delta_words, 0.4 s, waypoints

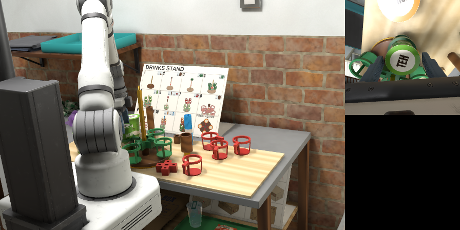R -228 588 1626, 8 100 -3, 12 2 99, 75. Camera 714, -3 32 95, 100 8 0

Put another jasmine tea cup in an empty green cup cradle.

R left 24 up 29 away 7 ccw 1 tipleft 1
